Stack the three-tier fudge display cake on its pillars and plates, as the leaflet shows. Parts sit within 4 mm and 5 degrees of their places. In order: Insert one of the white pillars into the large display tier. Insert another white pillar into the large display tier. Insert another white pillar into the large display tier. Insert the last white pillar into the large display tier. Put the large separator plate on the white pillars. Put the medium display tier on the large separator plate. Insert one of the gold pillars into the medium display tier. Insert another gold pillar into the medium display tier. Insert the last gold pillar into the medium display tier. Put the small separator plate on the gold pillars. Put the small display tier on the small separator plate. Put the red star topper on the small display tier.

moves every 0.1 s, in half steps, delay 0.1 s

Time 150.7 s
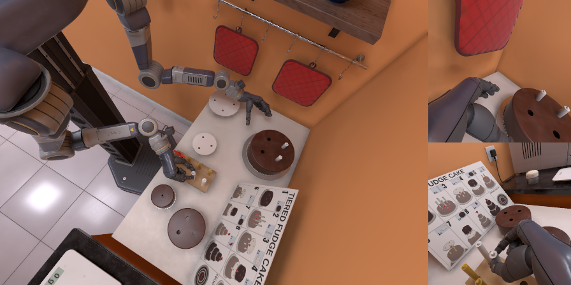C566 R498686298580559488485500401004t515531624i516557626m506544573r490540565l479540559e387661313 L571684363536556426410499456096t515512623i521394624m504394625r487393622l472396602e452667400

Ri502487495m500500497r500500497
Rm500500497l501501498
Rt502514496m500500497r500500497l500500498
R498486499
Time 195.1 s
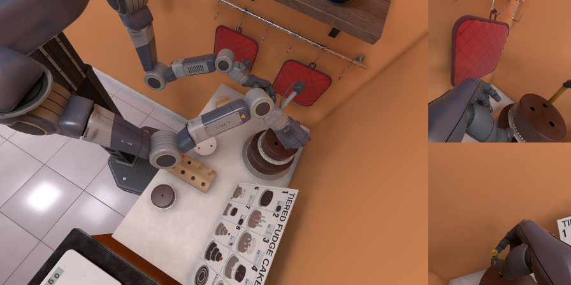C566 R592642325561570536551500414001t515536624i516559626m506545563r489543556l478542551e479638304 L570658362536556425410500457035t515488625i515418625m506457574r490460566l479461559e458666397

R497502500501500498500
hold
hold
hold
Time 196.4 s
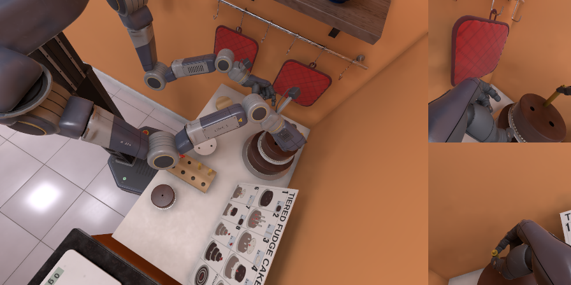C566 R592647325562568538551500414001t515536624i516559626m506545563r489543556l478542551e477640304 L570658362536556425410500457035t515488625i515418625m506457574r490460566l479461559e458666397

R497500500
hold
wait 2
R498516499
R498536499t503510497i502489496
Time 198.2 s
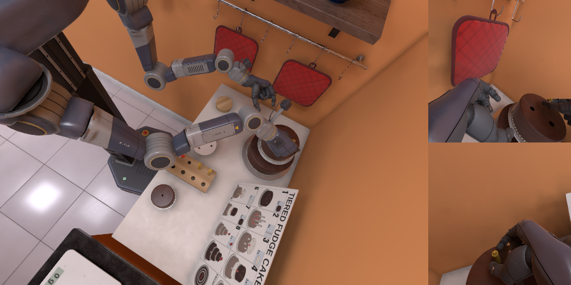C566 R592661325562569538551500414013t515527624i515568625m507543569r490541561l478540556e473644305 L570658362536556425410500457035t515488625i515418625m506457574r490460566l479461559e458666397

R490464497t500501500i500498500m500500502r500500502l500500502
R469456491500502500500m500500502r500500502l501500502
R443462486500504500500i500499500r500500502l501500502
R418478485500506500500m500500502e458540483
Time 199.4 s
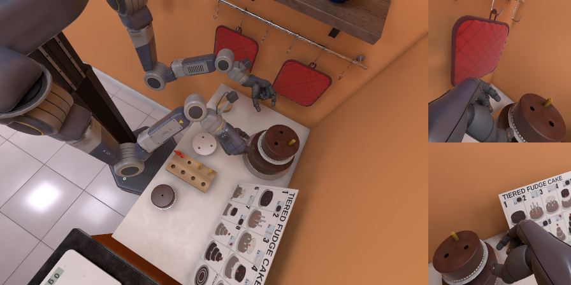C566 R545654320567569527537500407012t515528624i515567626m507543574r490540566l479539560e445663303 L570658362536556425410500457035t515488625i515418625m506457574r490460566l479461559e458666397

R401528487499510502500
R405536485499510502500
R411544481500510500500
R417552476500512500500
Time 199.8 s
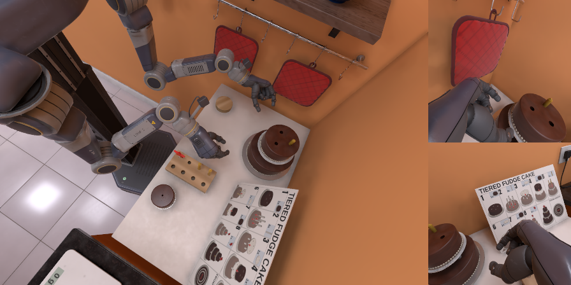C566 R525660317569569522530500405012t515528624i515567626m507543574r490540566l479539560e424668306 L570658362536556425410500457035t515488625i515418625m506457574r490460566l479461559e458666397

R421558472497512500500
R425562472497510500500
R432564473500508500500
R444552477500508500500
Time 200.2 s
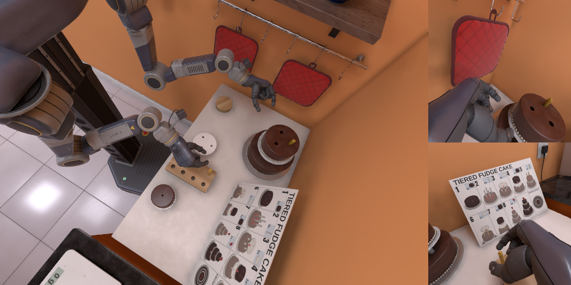C566 R508673311570569516523500403012t515528624i515567626m507543574r490540566l479539560e397665310 L570658362536556425410500457035t515488625i515418625m506457574r490460566l479461559e458666397

R458538483500506500500
R476522492
R491508498
hold
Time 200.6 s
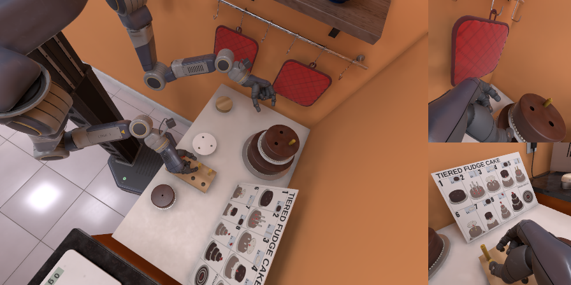C566 R501680308571569514519500402012t515528624i515567626m507543574r490540566l479539560e384660312 L570658362536556425410500457035t515488625i515418625m506457574r490460566l479461559e458666397

hold
hold
R506520505
R514540508t500504500i500495500
R517544508t500505500
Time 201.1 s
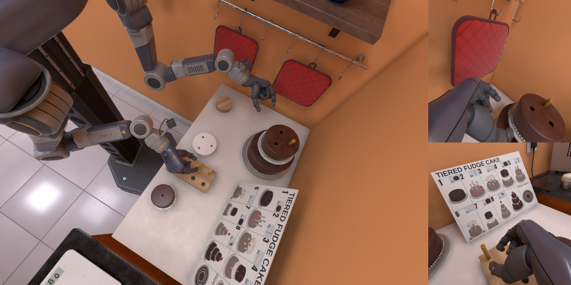C566 R501681308571569514519500402012t515528624i515567626m507543574r490540566l479539560e384660312 L570658362536556425410500457035t515488625i515418625m506457574r490460566l479461559e458666397

R515536504t500505500i500494500
R507520501t500504500i501494500
Rt500504500i501494500
R497498500t500504500i501494500
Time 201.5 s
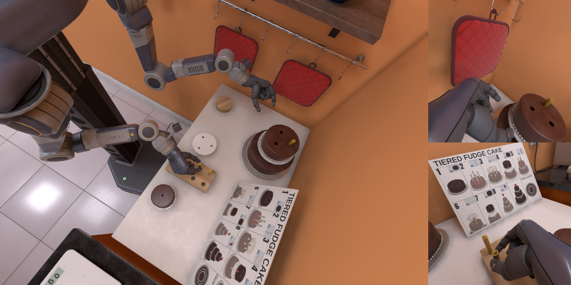C566 R505690309571569514519500402004t515533624i516560626m507543574r490540566l479539560e387661312 L570658362536556425410500457035t515488625i515418625m506457574r490460566l479461559e458666397

Rt500503499i500496499
Rt500507497i501493497m500500498r500500498l500500498
Rt501512496i502489495m500500497r500500497l501500497
Rm500500497
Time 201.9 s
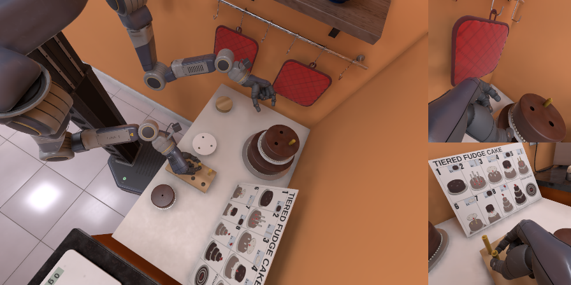C566 R505690309571569514519500402002t515533625i516558626m507543574r490540566l479539560e387661312 L570658362536556425410500457035t515488625i515418625m506457574r490460566l479461559e458666397

Ri502489496m500500497r500500497l501501497
R497496500m500500497r500500497
R497476500m500500497l500500498
R499454502m500500497r500500497l500500498
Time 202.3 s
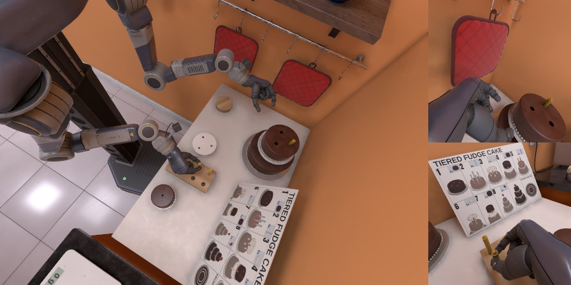C566 R505689309571569514519500402001t515534624i516557625m507544570r490540562l479540556e387661312 L570658362536556425410500457035t515488625i515418625m506457574r490460566l479461559e458666397

R499440502
R506434502m500500497r500501497l500501498
R531434512500496500500
R560434521500492500500t502512496m500500497r500501498l500501498
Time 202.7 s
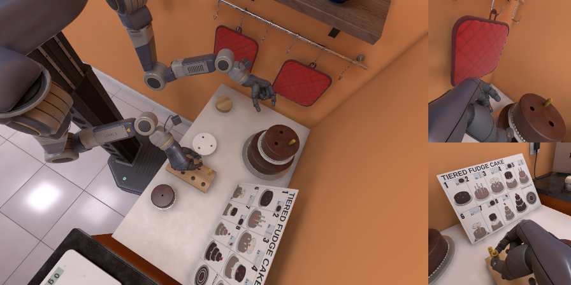C566 R506676309571569514520500402001t515534624i516557625m507544566r490540558l478540553e390663312 L570658362536556425410500457035t515488625i515418625m506457574r490460566l479461559e458666397

R574436525500490500500
R580438527500490500500
R579438528500490500500t502511497m500501499r500501499l500501499
R579438528500488500500
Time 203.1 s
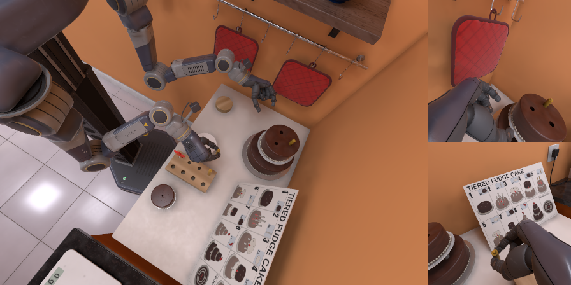C566 R521664314569570518526500403001t515535624i516557625m507544564r490541557l478541552e414668307 L570658362536556425410500457035t515488625i515418625m506457574r490460566l479461559e458666397

R581442530500488500500
R582444531501488498500m500501499r500502499
R585450530501488498500
R588456530500488500500
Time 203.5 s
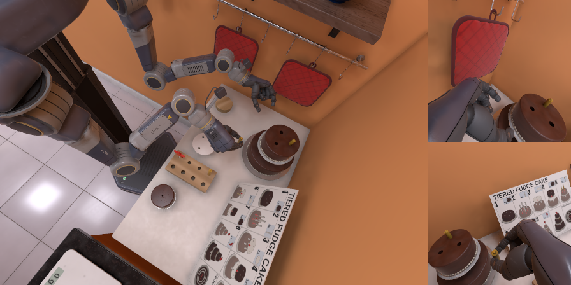C566 R541651322567570525535500406001t516534624i516557625m507545563r490543556l478542551e441665304 L570658362536556425410500457035t515488625i515418625m506457574r490460566l479461559e458666397

R590460531500488500500
R591466533501488498500
R594474532501488498500e573448504
R594478532501490498500
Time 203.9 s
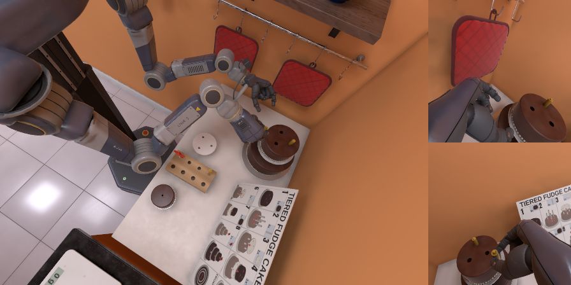C566 R559644328565570530542500409002t516534624i516557625m507546562r490543556l478542551e461655304 L570658362536556425410500457035t515488625i515418625m506457574r490460566l479461559e458666397

R594480532501490498500
R588486530498490499500
R564502522498492499500
R536518513501494498500
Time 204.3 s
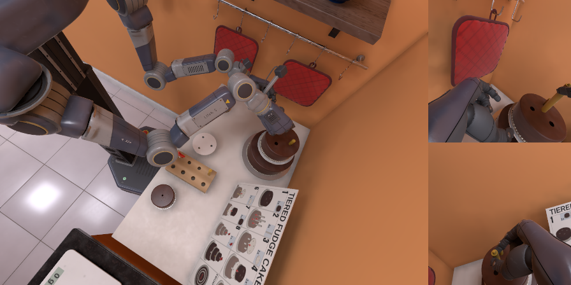C566 R582640336562570535550500413002t516534624i516557625m507546562r490543556l478542551e475643307 L570658362536556425410500457035t515488625i515418625m506457574r490460566l479461559e458666397

R514518505
hold
hold
hold
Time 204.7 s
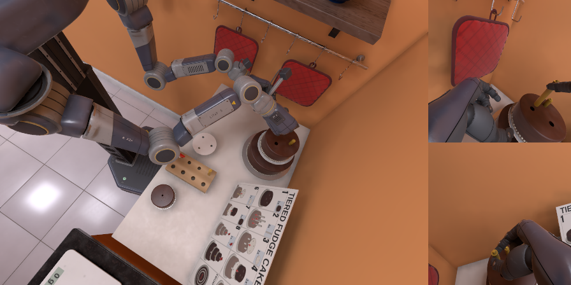C566 R585643337561570537551500414002t516534624i516557625m507546562r490543556l478542551e476641308 L570658362536556425410500457035t515488625i515418625m506457574r490460566l479461559e458666397

R498504499
R498508499
R497512498501500498500
R496512499
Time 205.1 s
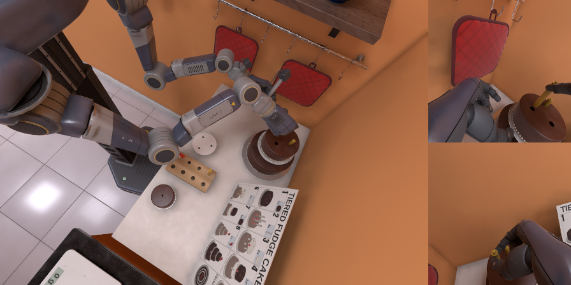C566 R585644337562569537551500414002t516534624i516557625m507546562r490543556l478542551e476641308 L570658362536556425410500457035t515488625i515418625m506457574r490460566l479461559e458666397

R497510500
R497508500
R497510500
R498510499
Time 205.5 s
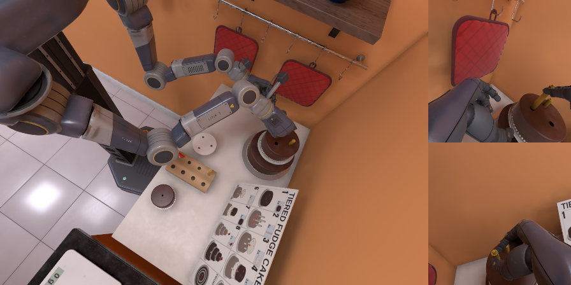C566 R585647337562569537551500414002t516534624i516557625m507546562r490543556l478542551e475643308 L570658362536556425410500457035t515488625i515418625m506457574r490460566l479461559e458666397

hold
hold
hold
R496518499
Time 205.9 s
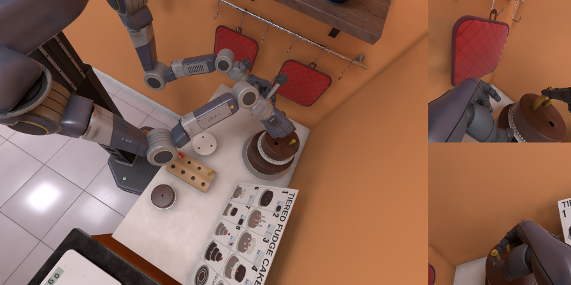C566 R585648337562569537551500414002t516534624i516557625m507546562r490543556l478542551e474643308 L570658362536556425410500457035t515488625i515418625m506457574r490460566l479461559e458666397

R496536499
R497546500
R497546500t502509497i501492497
R496540502t500503499i500497499
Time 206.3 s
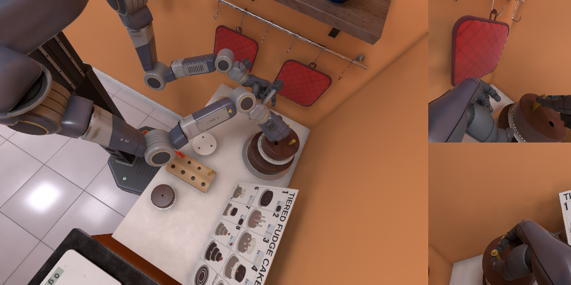C566 R585656337562569537551500414002t516534624i516557625m507546562r490543556l478542551e472645308 L570658362536556425410500457035t515488625i515418625m506457574r490460566l479461559e458666397

R496528499t500499500i500501500
R497512500t500498500i500502500
R498502499t500497500i500503500
Rt500496500i500504500
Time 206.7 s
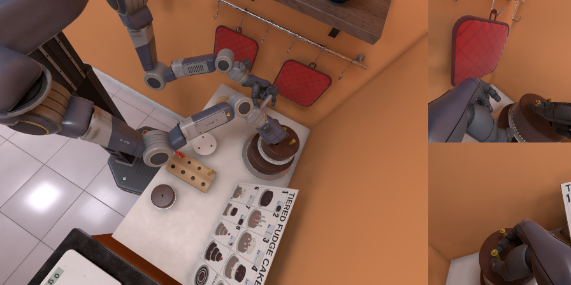C566 R584661337562569537551500414005t515532624i516560625m507546562r490543556l478542551e470647308 L570658362536556425410500457035t515488625i515418625m506457574r490460566l479461559e458666397

Rt500494500i499507500m500499505r500498504l501498504
Rm500498507l500499503
Rm500497506r500498507l501498506
R496494499m499500505r500499504l500499503
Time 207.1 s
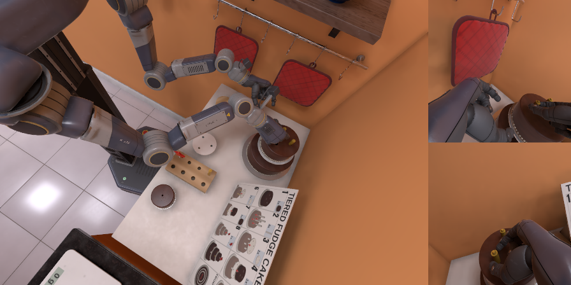C566 R584661337562569537551500414013t515527624i515566625m507544568r490541559l478540554e470647308 L570658362536556425410500457035t515488625i515418625m506457574r490460566l479461559e458666397

R492476497m499500505r500500504l500500503
R483460492t500501500i500499500m499501504r500500502l500500502e506496489
R460456479500504500500m500500502r500500502
R436466468500506500500m500500501r500500502
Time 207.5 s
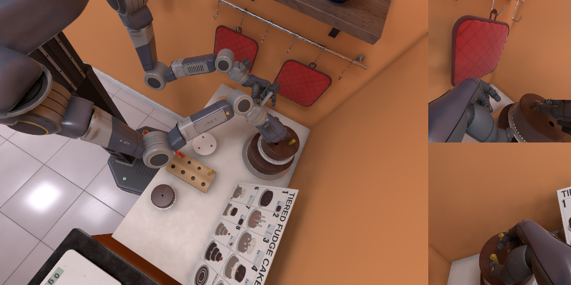C566 R582655336562569537551500414013t515527624i515567625m506543573r490541564l478540558e471647307 L570658362536556425410500457035t515488625i515418625m506457574r490460566l479461559e458666397

R418482459500508500500m500500501l500500501
R409494455500510500500r500499501
R404500454500512500500
R403502455499512502500l501500501
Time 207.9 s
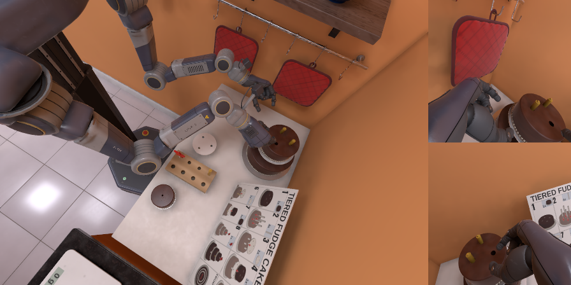C566 R565652327565569533545500411012t515527624i515566625m506543574r490540566l478539559e461655303 L570658362536556425410500457035t515488625i515418625m506457574r490460566l479461559e458666397

R405502457499512502500
R406504455500512500500
R406510455500512500500
R407520456499512502500
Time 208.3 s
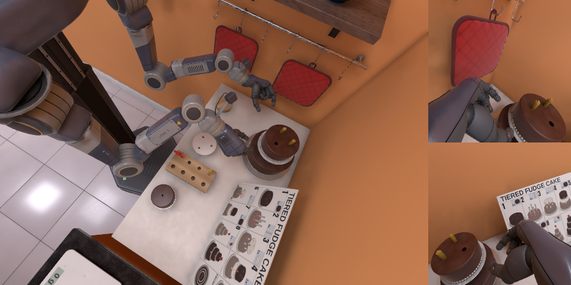C566 R544652317567569527537500407012t515527624i515566625m506543574r490540566l479539560e445663303 L570658362536556425410500457035t515488625i515418625m506457574r490460566l479461559e458666397

R411534459499512502500
R417548461500514500500
R424562467498514499500
R432572470497512500500
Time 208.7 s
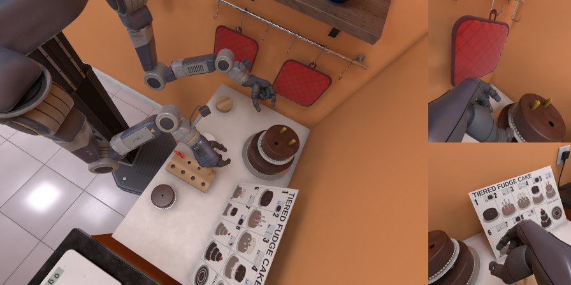C566 R526661308569569521528501404012t515527624i515566625m506543574r490540566l479539560e422668306 L570658362536556425410500457035t515488625i515418625m506457574r490460566l479461559e458666397

R440578473499512502500
R450576476500510500500
R462560483500508500500
R473542489500506500500
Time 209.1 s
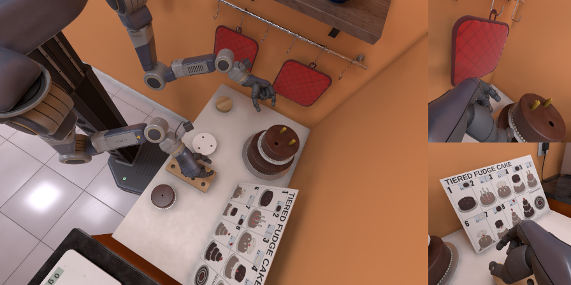C566 R514677303570569515521500402012t515527624i515566625m506543574r490540566l479539560e400666312 L570658362536556425410500457035t515488625i515418625m506457574r490460566l479461559e458666397

R486520495
R494506498
hold
R499498502
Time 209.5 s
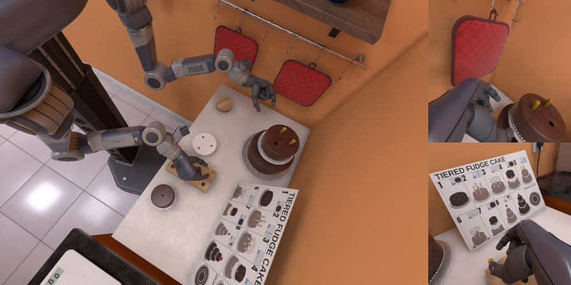C566 R512681302571569514519500402012t515527624i515566625m506543574r490540566l479539560e395664313 L570658362536556425410500457035t515488625i515418625m506457574r490460566l479461559e458666397

R500502503
R506520505
R514538505t500505500i500495500
R516540505
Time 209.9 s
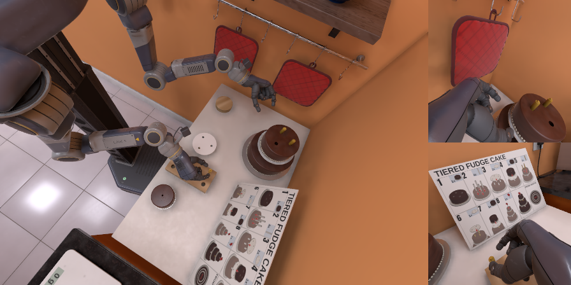C566 R513684302571569514519500402012t515527624i515566625m506543574r490540566l479539560e395664313 L570658362536556425410500457035t515488625i515418625m506457574r490460566l479461559e458666397

R513532503i500495500
R506516502t499504500i500494500
Rt499504500i500495500
Rt500504500i501494500
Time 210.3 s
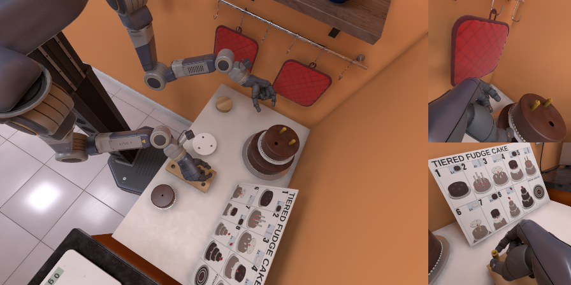C566 R515690303571569514519500402003t515533624i516559626m506543574r490540566l479539560e397665313 L570658362536556425410500457035t515488625i515418625m506457574r490460566l479461559e458666397

Rt500501499i500497499
Rt501505498i501493497m500500499r500501499l500500499
Rt501510497i502490496m500500497r500500497l500500497
Rt502512496i502490496
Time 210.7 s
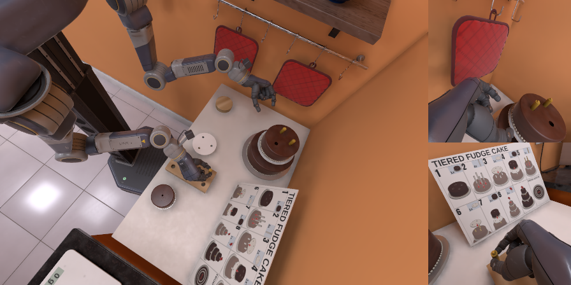C566 R515690303571569514519500402002t515533624i516557625m506543574r490540565l479539559e397665313 L570658362536556425410500457035t515488625i515418625m506457574r490460566l479461559e458666397

Rm500500497r500500497l501500497
R499494502m500500497r500500497l501500498
R499472502t501511497m500500497l501500498
R499450502m500500497r499500497l500500498
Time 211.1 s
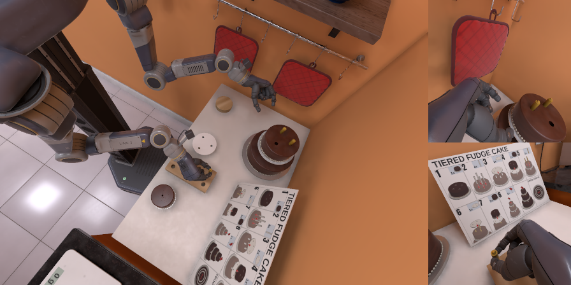C566 R515689303571570513519500402001t515534624i516557625m506544570r491540561l479540556e397665313 L570658362536556425410500457035t515488625i515418625m506457574r490460566l479461559e458666397

R500436500
R510430503500498500500i501489497m500500497r500500497l500500498
R539430515500492500500
R567434524500488500500m500500497r500501498l500501498
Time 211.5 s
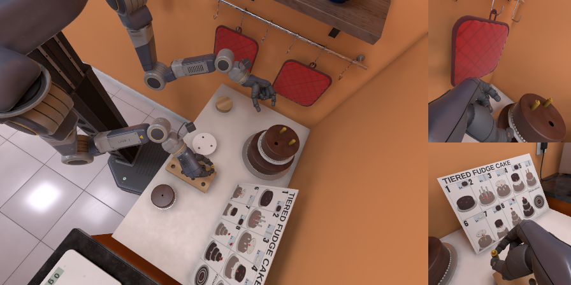C566 R517675304570569514520500402001t515535624i516557626m506544566r490540559l479540553e401666311 L570658362536556425410500457035t515488625i515418625m506457574r490460566l479461559e458666397

R580436527500486500500
R584436529500486500500m500501498
R584436529500486500500m500501498r500501499l500501499
R584438529500486500500e618476472
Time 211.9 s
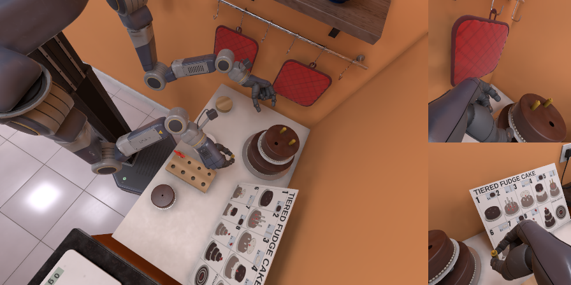C566 R533663309569570521529500404001t515534624i516557626m506544564r490540557l479541552e425668305 L570658362536556425410500457035t515488625i515418625m506457574r490460566l479461559e458666397

R586440529500486500500
R589444529501486498500r499502499
R590448531501484498500
R591452533501484498500
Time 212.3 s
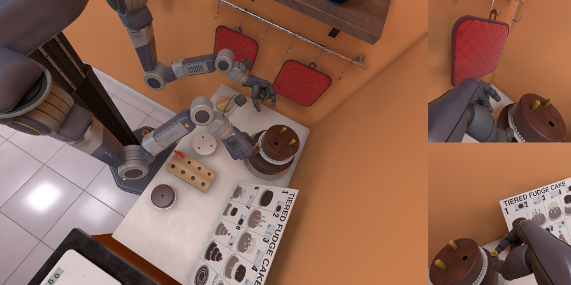C566 R555649317566570529540500408001t515534624i516557626m506545563r490542556l478541551e450661300 L570658362536556425410500457035t515488625i515418625m506457574r490460566l479461559e458666397

R592454531501486498500
R585462530500486500500
R563486523498490499500
R537508514500494497500
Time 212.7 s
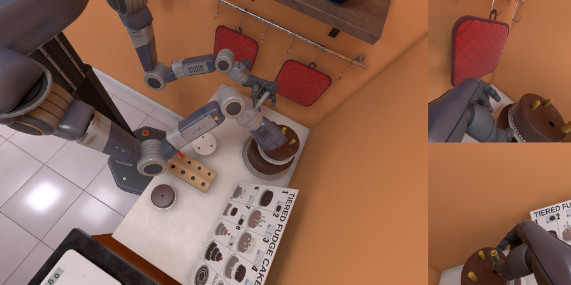C566 R572641323562570535549500413001t515534624i516557626m506545563r490543556l478542551e468649301 L570658362536556425410500457035t515488625i515418625m506457574r490460566l479461559e458666397

R514512505
hold
R497500498
hold
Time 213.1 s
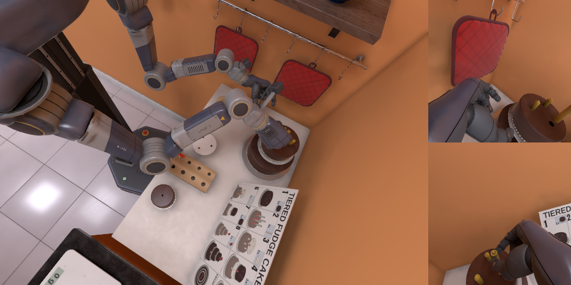C566 R578643325562569537551500414001t515534624i516557626m506545563r490543556l478542551e470647302 L570658362536556425410500457035t515488625i515418625m506457574r490460566l479461559e458666397

hold
R497500500
R497506500498500499500
R496510502
R496514502498500499500
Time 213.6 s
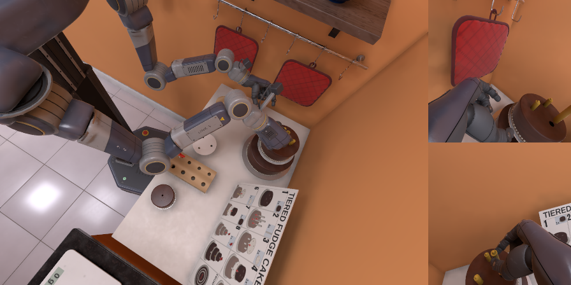C566 R578643325562569536551499414001t515534624i516557626m506545563r490543556l478542551e470648302 L570658362536556425410500457035t515488625i515418625m506457574r490460566l479461559e458666397

R497514500
R498514499
R498510499
R497506500
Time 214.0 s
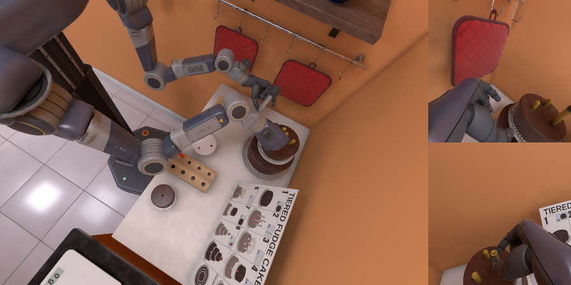C566 R578647325562569536551498414001t515534624i516557626m506545563r490543556l478542551e468649302 L570658362536556425410500457035t515488625i515418625m506457574r490460566l479461559e458666397

hold
hold
hold
R496516499e496502492
R496536499
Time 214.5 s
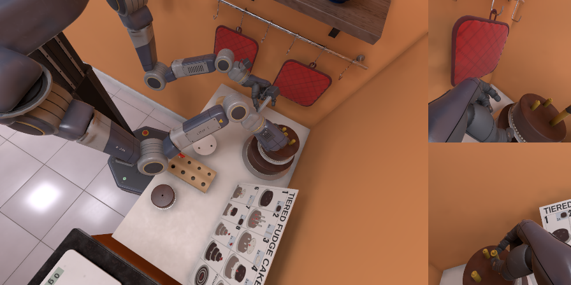C566 R578648325562569536551498414001t515534624i516557626m506545563r490543556l478542551e468649302 L570658362536556425410500457035t515488625i515418625m506457574r490460566l479461559e458666397

R496548499
R498546499t501508498i501492497
R498540499t500503499i500497499
R497526500t500499500i500501500
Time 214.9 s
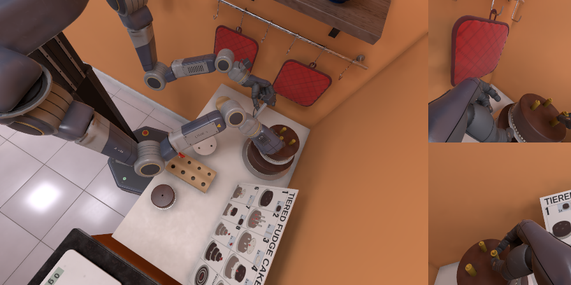C566 R577657325562569536551499414001t515534624i516557626m506545563r490543556l478542551e464652301 L570658362536556425410500457035t515488625i515418625m506457574r490460566l479461559e458666397

R497514500t500498500i500502500
Rt500497500i499503500
Rt500496500i499504500
Rt500493500i499509500m500499505r500500503l500500503
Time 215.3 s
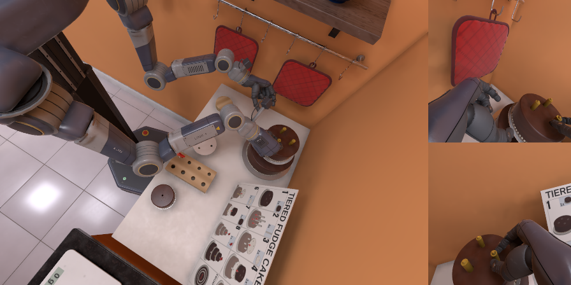C566 R577661325562569536551499414004t515532624i516558626m506545563r490543556l478542551e463653301 L570658362536556425410500457035t515488625i515418625m506457574r490460566l479461559e458666397

Rt500496500m500499504r500499504l500499503
Rm500499508r500498507l501498506
Ri500501500m500500504r500499504 L496500499
R494482498t500492500i500508500m500501504r500501504l500500503 L481506498499498502500
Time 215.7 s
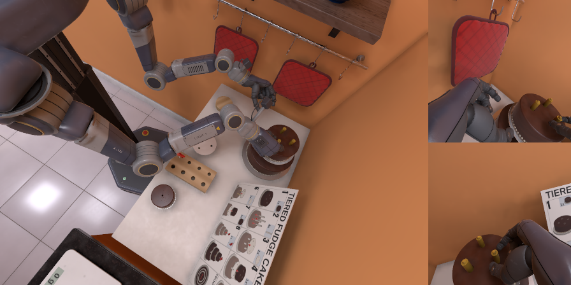C566 R577661325562569536551499414014t515526624i515567626m506544568r490541560l478540555e463653301 L570658362536556425410500457035t515488625i515418625m506457574r490460566l479461559e458666397

R488462496t500485500i500514500m500500502r500500502l500500502 L461516495499496504500
R466464491502498504500t500487500m500500502r500500502 L437530489498496509500
R439484488504494508500m500500502 L420538486496494512500
R421514492506490512500m500500502r500499501l501500501 L411542487496494512500
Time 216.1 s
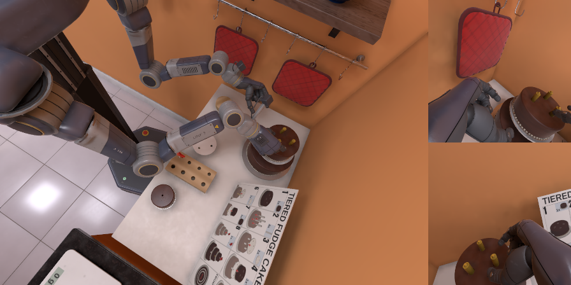C566 R574655324561570537552500414032t515514624i515580626m506544572r490541564l478540558e463653301 L563662361536556426411496454035t515488625i515418625m506457574r490460566l479461559e451667402

R413536498506488515500r500499501 L410542486496494512500
R412548503508488516500 L411544487495492514500
R413552501509488517500r500500501 L411544487495492514500
R413552501508488519500 L410544486495494514500
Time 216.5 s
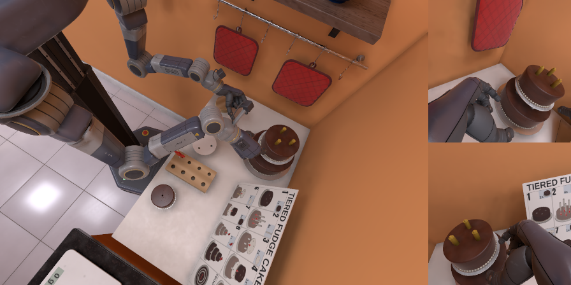C566 R556662323551574545558509419035t515512624i515582626m506544574r490540565l479540559e450661300 L543671358534557426415486450035t515488625i515418625m506457574r490460566l479461559e437668417

R412550503508488519500 L410544486495494514500
R410550501508488519500 L411544487495492514500e475480562
R412550500509488517500 L413544485494492511500
R413552501509486517500 L414544487496494512500
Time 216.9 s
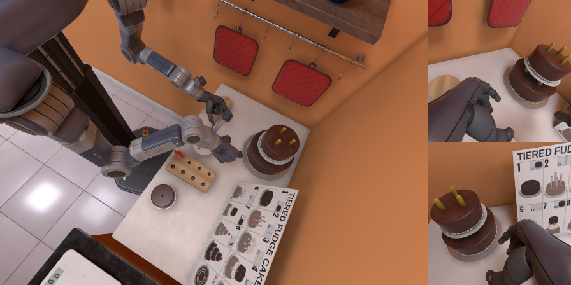C566 R536673324536576554563523425035t515512624i515582626m506544574r490541566l479540559e433666302 L524681356533558425419476446035t515488625i515418625m506457574r490460566l479461559e429664431

R413552501508486519500 L416542488495494514500
R415550502508488519500 L435532490495494509500
R418548502508488516500 L455522493498496506500
R433538501505490514500 L475512496499498504500
